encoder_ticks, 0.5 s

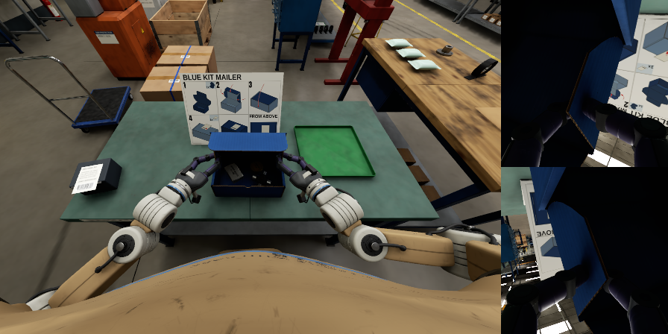R joints 19 40 -81 126 52 -34 -62, 410 -123 182, 89 39 -24, -34 92 21, 0, tips 0 -3 143, 0 9 147. L joints -5 25 -40 125 13 -32 -65, 417 102 182, 86 -45 -25, 40 89 -23, 0, tips 0 5 142, 0 -7 147. Torso joints 638. Base. Head -2 56. Camera 84 -3 615, 55 -2 -83, -4 -100 0
2270,2498,1123,3484,2645,1658,1347,0,0,-3,143,0,9,147,1990,2330,1598,3470,2196,1680,1314,0,0,5,142,0,-7,147,638,0,0,2048,2024,2690

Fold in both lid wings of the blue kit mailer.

2207,2484,1097,3399,2667,1786,1369,0,0,16,132,0,-32,116,1927,2331,1580,3399,2228,1825,1287,0,0,-14,132,0,33,116,638,0,0,2048,2023,2689
